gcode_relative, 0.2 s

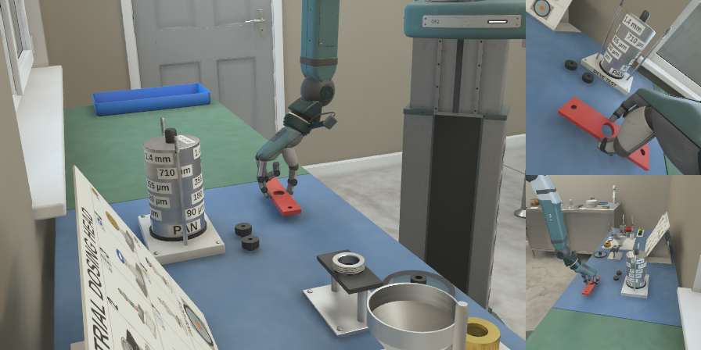R 479 -286 38, 11 11 -99, 66 -75 0, 22, tips 15 20 124, 16 69 125, 7 44 63. Base. Camera 1553 210 494, -85 -42 -33, -43 90 -4

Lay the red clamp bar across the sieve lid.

G91 G1 X16.0 Y-7.8 Z37.4 A0.2 B-0.1 C0.6 S6.6
